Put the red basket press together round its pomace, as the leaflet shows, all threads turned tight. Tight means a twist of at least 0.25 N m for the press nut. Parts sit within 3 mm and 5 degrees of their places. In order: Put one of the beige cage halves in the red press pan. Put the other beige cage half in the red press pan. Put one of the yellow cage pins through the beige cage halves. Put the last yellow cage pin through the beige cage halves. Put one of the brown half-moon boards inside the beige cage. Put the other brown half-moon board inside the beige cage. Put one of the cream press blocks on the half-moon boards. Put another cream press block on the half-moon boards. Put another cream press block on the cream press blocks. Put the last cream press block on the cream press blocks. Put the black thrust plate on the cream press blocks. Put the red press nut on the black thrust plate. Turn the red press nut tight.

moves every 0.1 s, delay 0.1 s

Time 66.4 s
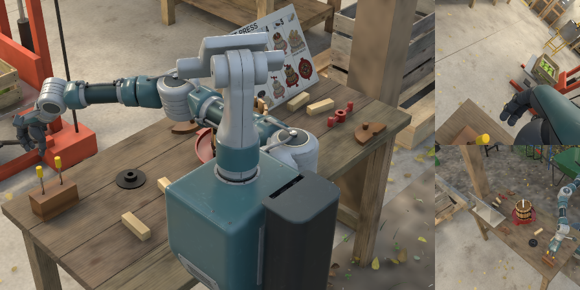C537 R378763596501600500421501562030t515524624i524569625m507569625r490540566l478539560e477700562

R500510498
hold
hold
hold
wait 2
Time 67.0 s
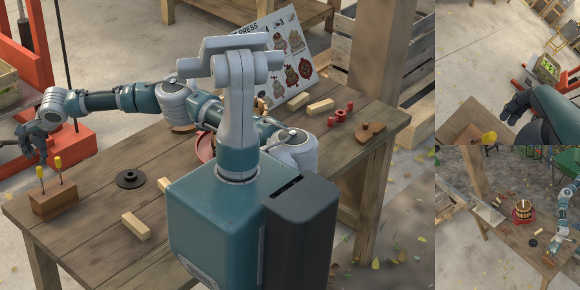C537 R377767596500600500421500562030t515524624i524569625m507569625r490540566l478539560e476703561

R502499498
hold
hold
hold
R499507497500501501500
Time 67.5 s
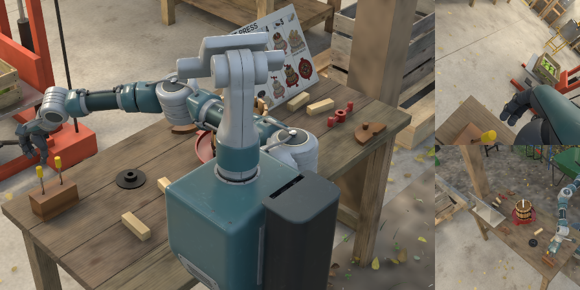C537 R378767596500600500421500562030t515524624i524569625m507569625r490540566l478539560e477703561

R498516496
R498521497
R499519498
R501511498
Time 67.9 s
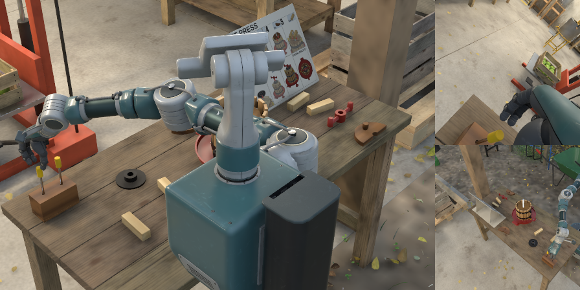C537 R377772595500600500422500562030t515524624i524569625m507569625r490540566l478539560e475706560

R502504498
hold
Rt500502500i500498500m500497500
Rt500505500i500496500m500495500
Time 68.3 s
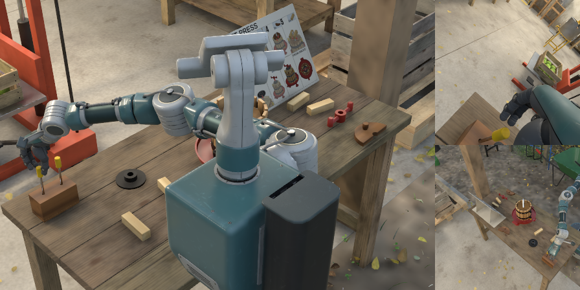C537 R377776595500600500422500562030t515524624i524569625m507569625r490540566l478539560e475708559

Rm500495500
Rt500504500i500496500m500495500
Rt500503500i500496500m500495500
Rt500503500i500496500m500495500
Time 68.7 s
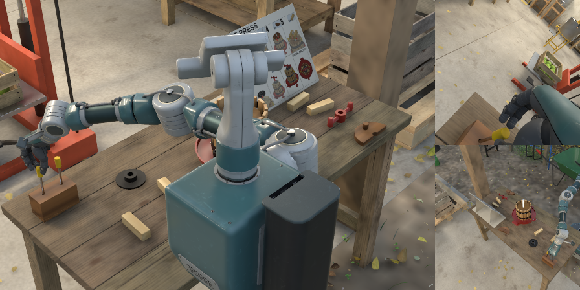C537 R377776595500600500422500562020t515529624i524565625m507564625r490540566l478539560e475708559

Rt500503500i500496500m500495500
Rt500504500i500496500m500495500
Ri500496500m500495500
Rt499499500i500496500m500500499
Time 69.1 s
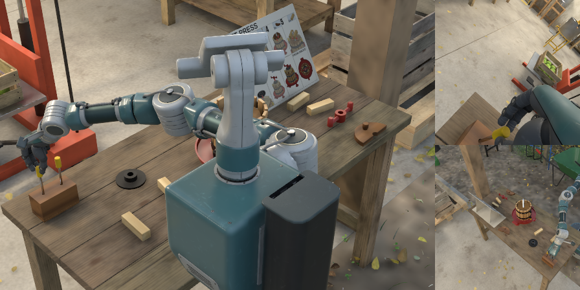C537 R377776595500600500422500562013t516532624i524560625m507559626r490540566l478539560e475708559

Ri500496500
Ri500495500
Ri500495500
Rt501506499i499499499m500498500
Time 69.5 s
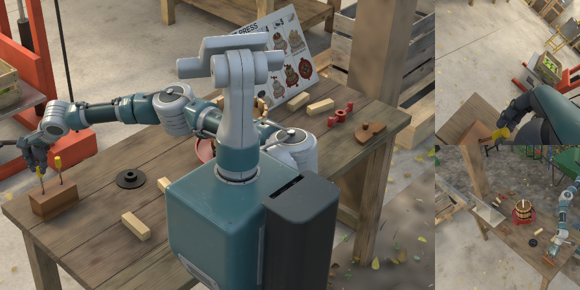C537 R377776595500600500422500562012t515530625i524555626m507558625r490540566l478539560e475708559

Rt501508499r500501498l501501498
Rt501507499r500500497
Ri500498500m499497499r500500497l501500497
Ri500497499m499496498r500500497l500500498
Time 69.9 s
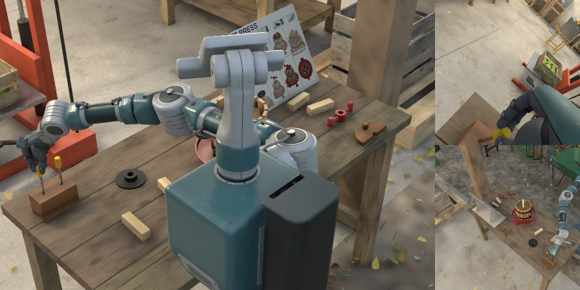C537 R377776595500600500422500562009t515533625i523555625m507558626r490540564l479539558e475708559

Rt500506498r500500497l500500498
R500498498m500496498l500500498
R500493498r500501498l500501498
R501486498
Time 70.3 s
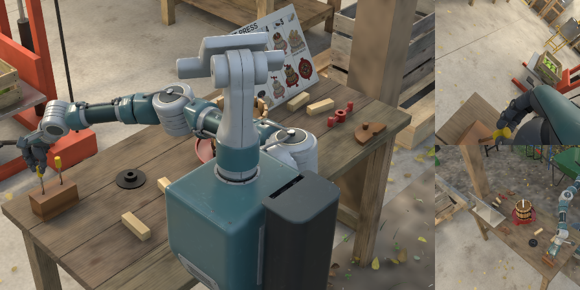C537 R377776595500600500422500562008t515533624i524554625m506558625r490540561l479539555e475708559

R502479499
R501474499
R501468498e500483503
R502465498e502479504
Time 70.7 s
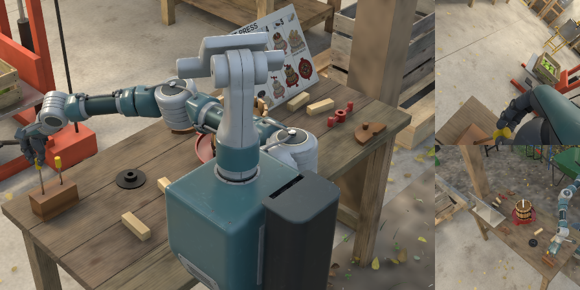C537 R377768595499600500422499562008t515533624i524554625m506558625r490541560l479540554e476704561

R508467498500499500500
R515474499500498499500
R526481500500496500500r500501499l500500499
R535485500500495500500
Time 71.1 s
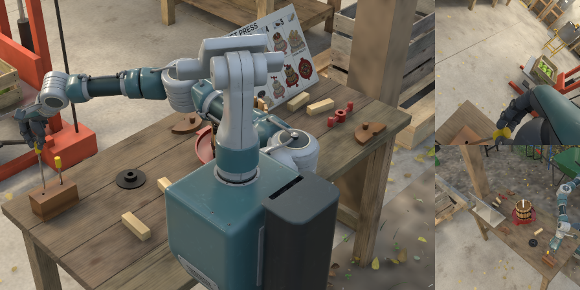C537 R379756595499600500421499562008t515533624i524554625m506558625r490541560l479540554e481695565

R543486503500495500500m500495498
R546485504499495500500t500507498r499500499
R548484508499496499500t500508498l500501499e547487518
R548484511500497499500m500494498r500501498l500501498
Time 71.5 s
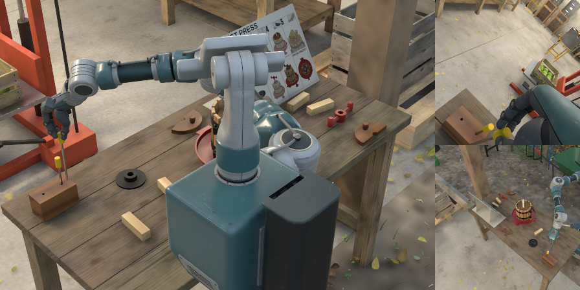C537 R397748597499600500417499555008t515533624i524554625m506558625r490542559l478540553e501689576

R547483513r500501498
R547484514499499500500i499497499
R548484514499498499500
R548483515e545496503
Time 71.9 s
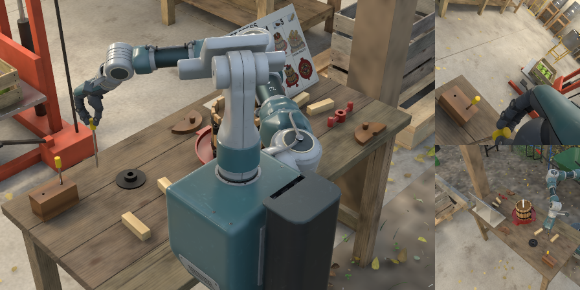C537 R416742602499600500415499553008t515533624i524554625m507558625r490543557l478541552e522685581

R547483514500499500500e545495500
R547483514500499500500t500507498i500499500m499495497
R547484514500498499500t500506499
R546483514r500500501l501500501
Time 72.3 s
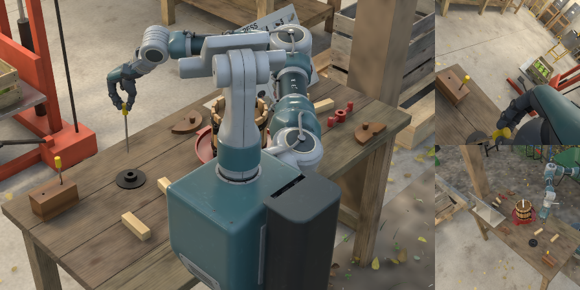C537 R440734609499600500414499551008t515533624i524554625m507558625r490543556l478541551e543684581

R546484514
R547483514500499500500t500506498m500496498
R547483514500498500500
R547483514
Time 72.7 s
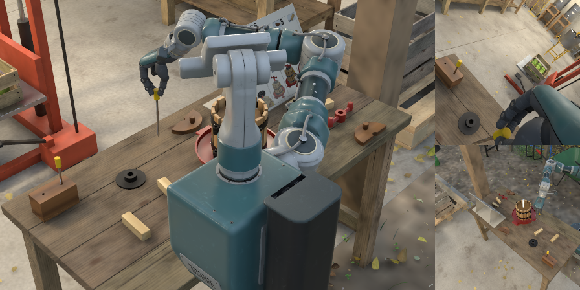C537 R461727616499600500413499549008t515533625i524554625m506558625r490543557l479541552e560686577

R546483514500498499500e529504488
R546485513500498499500e526503488
R541490511500498499500
R534496508499497500500
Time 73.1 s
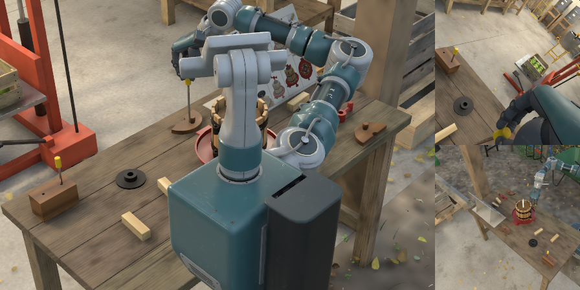C537 R481720622499600500412499547008t515533624i524554625m506558625r490543557l479541552e573688572

R520505505
R508511502
R501508499
hold
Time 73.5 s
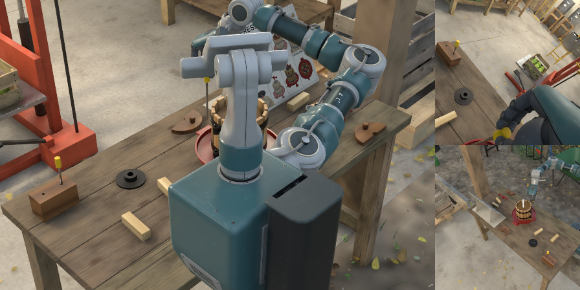C537 R491722625499600499410499544008t515533624i524554625m506558625r490543557l479541552e579691569

hold
R500499498
R501500499
R504502502
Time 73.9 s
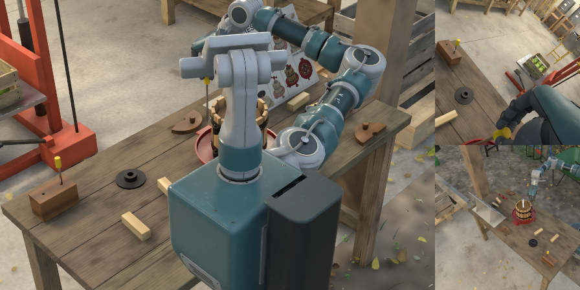C537 R491723625499600499410500544008t515533624i524554625m506558625r490543557l479541552e579691569

R509504506
R512506510
R513507510
R509509506
